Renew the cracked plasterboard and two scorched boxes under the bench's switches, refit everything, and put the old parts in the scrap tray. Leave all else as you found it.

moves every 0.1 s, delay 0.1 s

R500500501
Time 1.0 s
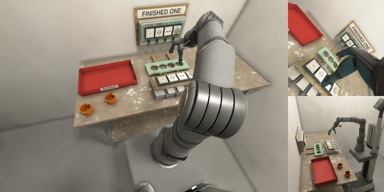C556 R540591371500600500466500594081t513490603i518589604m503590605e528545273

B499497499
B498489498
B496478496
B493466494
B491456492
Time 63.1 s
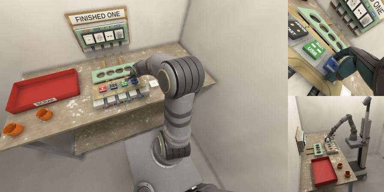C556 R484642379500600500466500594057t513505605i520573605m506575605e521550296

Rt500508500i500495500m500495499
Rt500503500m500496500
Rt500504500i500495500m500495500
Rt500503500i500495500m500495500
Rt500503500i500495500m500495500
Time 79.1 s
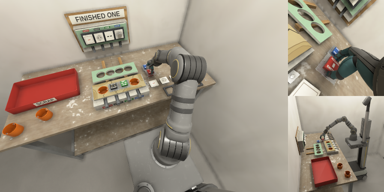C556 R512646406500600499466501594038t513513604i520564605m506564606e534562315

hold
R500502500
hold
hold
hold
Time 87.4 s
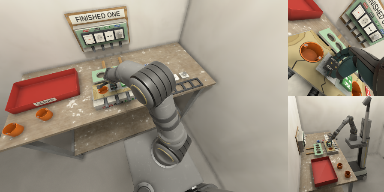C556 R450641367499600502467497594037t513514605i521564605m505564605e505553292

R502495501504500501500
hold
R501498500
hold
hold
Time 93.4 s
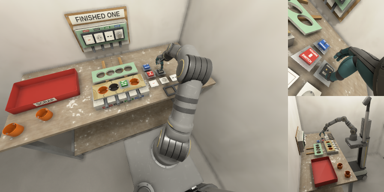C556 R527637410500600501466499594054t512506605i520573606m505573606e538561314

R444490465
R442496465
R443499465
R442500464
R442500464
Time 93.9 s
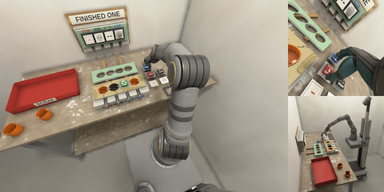C556 R507632398500600501467500594054t512506605i520573606m505573606e527553302

R442500464
R442500464
R444500465
R446500467
R455502473
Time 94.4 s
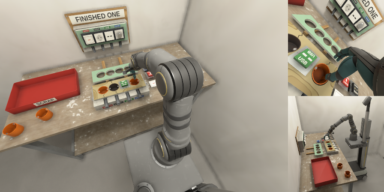C556 R480632381500600500466500594054t512506605i520573606m505573606e519549293

R469508481
R483511489
hold
hold
hold
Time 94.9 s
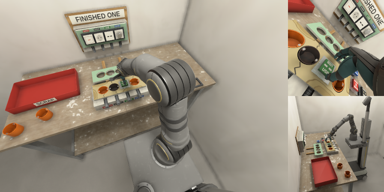C556 R467635373500600500466500594054t512506605i520573606m505573606e514549291

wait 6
R501500501
hold
hold
hold
R501508500
R501515500
R501520500
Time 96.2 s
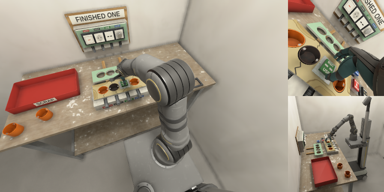C556 R467636373500600500466500594054t512506605i520573606m505573606e514550291

R501518500
R500511500
hold
hold
hold
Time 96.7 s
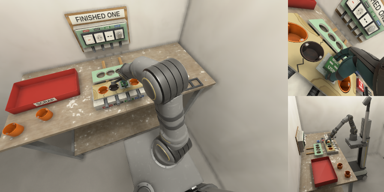C556 R467642373500600500466500594054t512506605i520573606m505573606e512551293

Rt500503500i500498500m500497500
Rt500505500i500496500m500495500
Rm500495500
Rt500504500i500496500m500495500
Rt500504500i500496500m500494500
Rt500504500i500495500m500494500
Rt500504500i500495500m500500499
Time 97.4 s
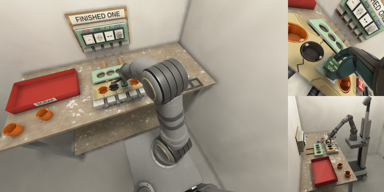C556 R467642373500600500466500594044t513511605i520568606m505567606e512551293

Rt501508499i500496499m500495498
R501500500t502527493i499487497m500485495
Rt505543482i498478494m499476491
Rt506547477i497475492m499474489
Rt506547476i497473492m499473489
Rt506547476
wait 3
R501498501501500501500
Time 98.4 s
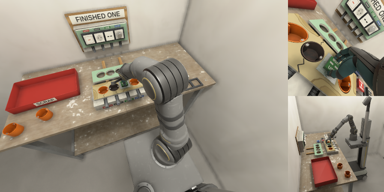C556 R467642373500600500466500594037t512515605i520565605m502565605e512551293

R501496501502500501500
R502495500504500502500
R501493500504501502500
R501492500504501502500
R500494500503501501500
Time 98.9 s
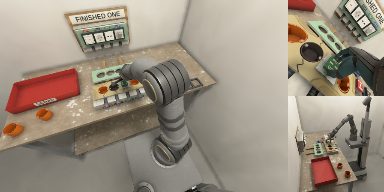C556 R467641373498600504466496594037t513515605i519565605m502564605e512550292

R501496501
hold
R501499501501500500500t504547475
hold
hold
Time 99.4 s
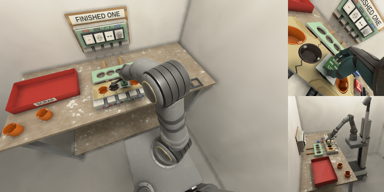C556 R467639373498600506467493594037t514515605i519565605m502564605e512550290

hold
hold
R501496501498500499500t502545478i498475492m503475490
R500492501495500498500t501539484i499478494m503478492
R500487501494500498500t500534488i499481496m502481494
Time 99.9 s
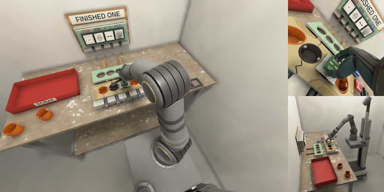C556 R467639373498600506467494594037t511515604i519564605m505564605e512550290

R502483502495500499500t502531490i499484497m499483495
R510478506497500499500t504529491i498486497m499484495
R521474512t505528492i498488497
R537479521t506526493m499485495
R550488528t506526494i498489498m499486496
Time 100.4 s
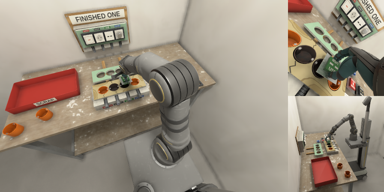C556 R470632374500600500467500594038t508514604i520563605m507565606e516549290

R559496533t505525494
R563499536t504525494
R564499536m499487496
R563500536t504524494i499489498
R563500535
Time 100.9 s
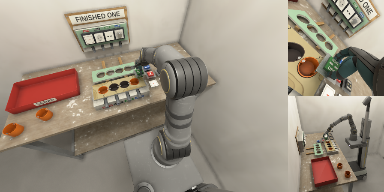C556 R493629387500600500467500594038t511513604i520564605m506564606e522550295

R563500535t503524495
R563500535
R563500535
R563500535
R563501535
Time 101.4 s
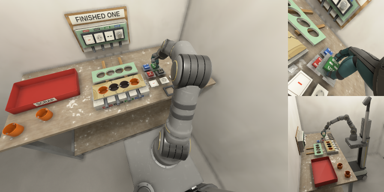C556 R519629402500600500467500594038t512513604i520564605m506564606e531554305

R562505535
R560512534
R553525530
R544537525
R529543516
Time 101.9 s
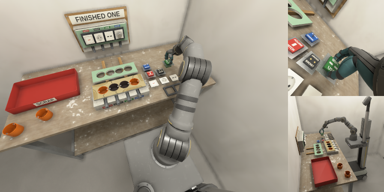C556 R546634417500600500466500594038t512513605i520564605m506564606e541567318

R516543509
R506537503
R501530501
R499518500t503524494m499488497
hold
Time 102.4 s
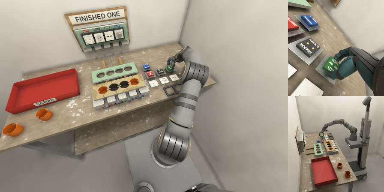C556 R552651420500600500466500594038t512513605i520564605m506564606e547577325

hold
hold
R500500500
hold
R500500499
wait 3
R499501500t502518497i499492499m500491498
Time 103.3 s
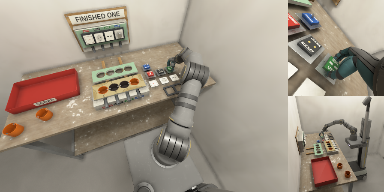C556 R552652420500600500467500594039t513513605i520564605m506564606e547578325

Rt501506500i500497500m500497500
Rt500499500i500501500m500501500
Rt500499500i500501500m500501500
Rt500499500i500502500m500502500
R500500500t500498500i500502500m500502500
Rt500495500i500505500m500505500
Rt500494500i500506500m500507500
Rt500496500
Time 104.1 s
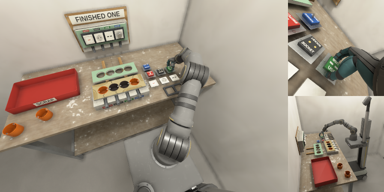C556 R552652420500600500467500594049t513508605i520569606m506569606e547578325

Rt500499500
Rm500500499
hold
R500497500
R500483500
R501466498
R503450490
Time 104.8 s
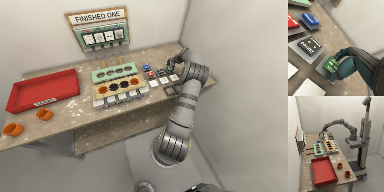C556 R552652420500600500467500594054t513506605i520572606m506572605e547577325

R505444481500498500500
R507453473500491500500
R507466471500482500500
R507481473499472500500
R506488476499466501500
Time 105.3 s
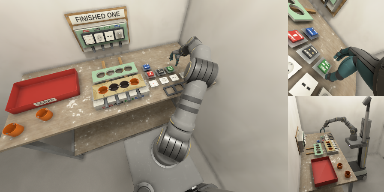C556 R554632413501600501459500591054t513506605i520572606m506572605e547567316

R507493477499462501500
R507495475500461501500
R508497471500461500500
R508498468500461500500
R509499465499462500500
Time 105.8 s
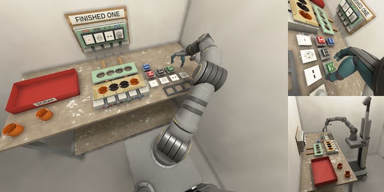C556 R556628403500600500422500563054t513506605i520572606m506572605e555571316

R509500463499462500500
R510500462499462500500
R510500462500462500500
R510500463499463500500
R509500466499465500500
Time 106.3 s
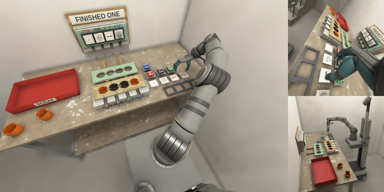C556 R560628388500600500401500512054t513506605i520572606m506572605e559574316

R507500471499471500500
R505500478499478500500
R503500487499487500500
hold
hold
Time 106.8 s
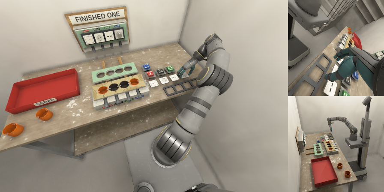C556 R564627375500600500406500467054t513506605i520572606m506572605e559573315

hold
hold
B501505500
B504513500
B507523500
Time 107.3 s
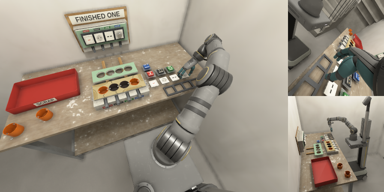C556 R564628375500600500406499466054t513506605i520572606m506572605e559573315

B510532500
B513542500
B516550499
B518557499
B519562499
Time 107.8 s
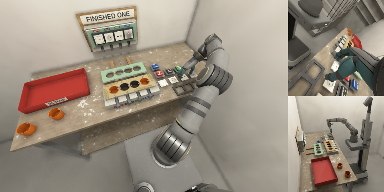C556 R564628375500600500406499466054t513506605i520572606m506572605e559573315

B520567500
B521571500
B522573500
B522573499
B522572499
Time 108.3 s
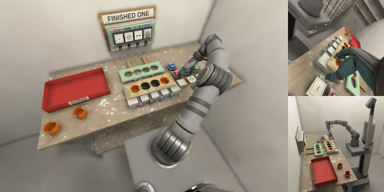C556 R564628375500600500406500466054t513506605i520572606m506572605e559573315

B521569499
B520566500
B519560500
B517554500
B514547500
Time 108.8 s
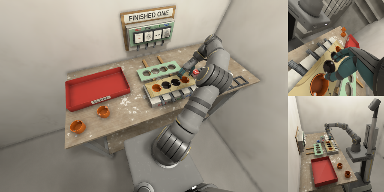C556 R564627375500600500406500466054t513506605i520572606m506572605e560573315

B511539500
B509529500
B506519499
B503509500
hold
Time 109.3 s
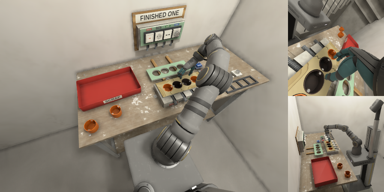C556 R564628375500600500406500466054t513506605i520572606m506572605e560573315

hold
hold
hold
R501511501t500501500i500499500m500498501
R503522501t500504500i500496500m500495501
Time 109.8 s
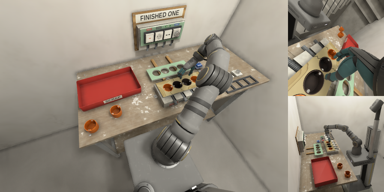C556 R564628375500600500406500466054t513506605i520572606m506572605e559573315

R504528501m500495500
R502525501t500504500i500496500m500495500
R500516500t500504500i500496500
Rt500502500i500499500m500499500
R500502500t500509499i499495499m500495499
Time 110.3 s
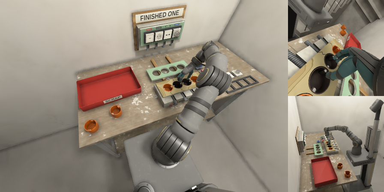C556 R565637375500600499406499466043t513511605i520567606m505566606e561576316

Rt500501500i500499500m500499500
Rm500501500
Rt500498500
hold
hold
R499511501
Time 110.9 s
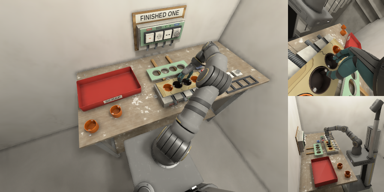C556 R565637375500600500406500466040t513513604i520566606m506566605e561576316

R499522501501500500500
R499529501
R500526501
R500516501
hold
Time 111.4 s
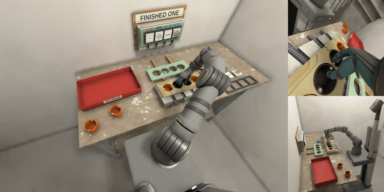C556 R565646376500600500406500466040t513513604i520566606m506566605e562578317

hold
hold
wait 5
Rt500505500i500494500m500495500
hold
Rt500505500i500494500m500495500
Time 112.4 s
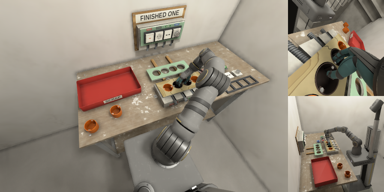C556 R565647376500600500406500466036t513515604i520563606m505564605e562579317

Rt500504500i500494500m500495500
Rt500504500i500494500m500495500
Rt500504500i500494500m500495500
Rt500504500i500499500m500495500
Rt500504500m500499500
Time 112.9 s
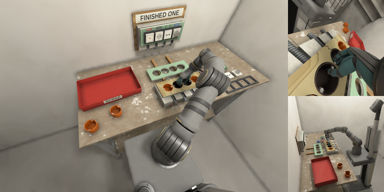C556 R565647376500600500406500466023t513521605i521556606m505557606e562579317

Rt499504500
Rt499504500
Rt500501500i499497499m500498499
Rt501505498i499494498m500495498
Rt501512496i499491498m499492497
Rt502519493i498488497m499489496
Rt502519493
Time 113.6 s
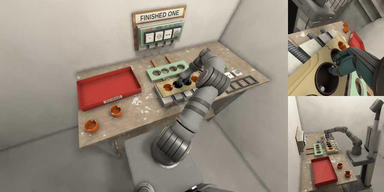C556 R565647376500600500406500466018t513525604i520555605m505556605e562579317

hold
hold
hold
Ri499488496
hold
hold
R500499500
hold
hold
hold
Rt501518493
hold
hold
Rt501518494
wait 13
Rm500491497
hold
hold
hold
hold
hold
hold
hold
hold
hold
hold
R500498500
R500496500
R500494500
R500492500
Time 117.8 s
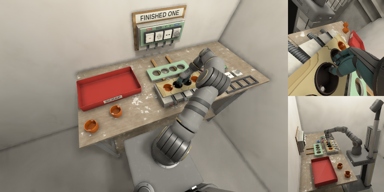C556 R565647376500600500406500466017t513526604i521555606m505555605e562579317

R500489500
R500487500
R500485500
R500482500
R500473500
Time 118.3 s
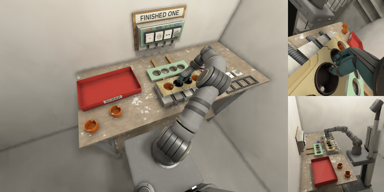C556 R565643375500600500406500466017t513526604i521555606m505555605e561577316

R498466500
R486465500
R470470499
R452481499499499500500t502519493
R440490499
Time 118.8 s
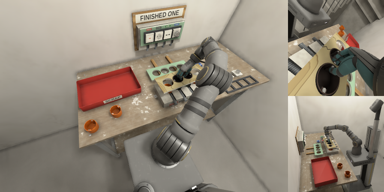C556 R559630375500600501406500466016t512526604i521554605m505555605e559573315

R433497499
R430498498500499500500i497489496m500493497
R430498498t504518494
R431498498
R431499498t505518494
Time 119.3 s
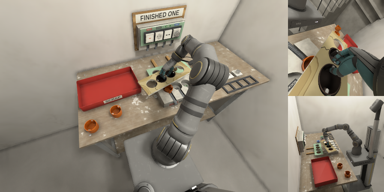C556 R532629375500600500407500464014t511527604i520554605m505553605e550564312

R431499498500499500500
R431499498i498488496
R431499499
R431499499
R431499498500499501500
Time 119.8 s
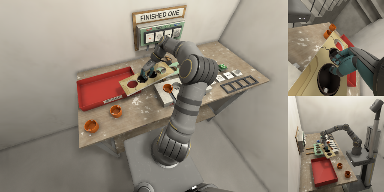C556 R505629374501600500407501464014t512527604i521554605m505553605e541561312

R431498498
R431498498t504518493
R432498499
R432499498500499500500
R432499498
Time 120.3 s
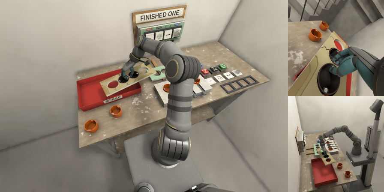C556 R473629373500600500407500463014t512527604i521554605m505553605e531564317

R431500498m500494498
R432504499501499501500
R436510499t504518494
R449522499m500494497
R464532499
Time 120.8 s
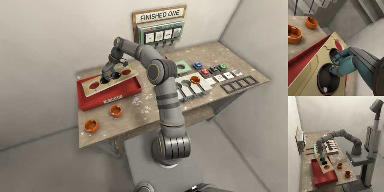C556 R448631373501600500408500461014t512527604i521555605m505553605e516572324

R481538500
R493538500
R499533500t503518493i497487496
R501528500
R501517500m500495498
